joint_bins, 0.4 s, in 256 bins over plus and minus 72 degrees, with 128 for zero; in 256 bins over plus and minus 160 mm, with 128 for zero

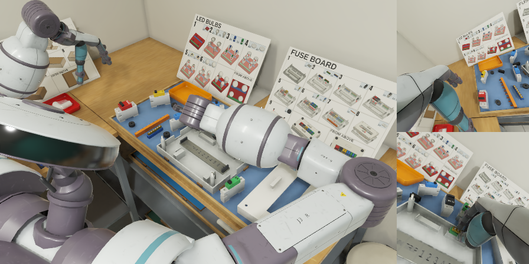R joints 122 38 -85 123 45 -103 99, 713 -69 74, 10 -3 -99, 93 -35 11, 3, tips 21 46 153, 34 69 155, 9 70 154. L joints 87 56 -8 115 62 -110 27, 680 425 262, 0 0 -100, -100 0 0, 119, tips 21 13 152, 30 -130 154, 6 -130 154. Torso joints 280. Camera -44 -398 824, 66 38 -65, 46 -89 -6

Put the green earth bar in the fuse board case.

127 128 128 128 128 128 128 0 128 128 128 128 128 128 128 128 128 128 128 128 128 128 128 128 255 128 128 128 128 128 128 128 128 128 128
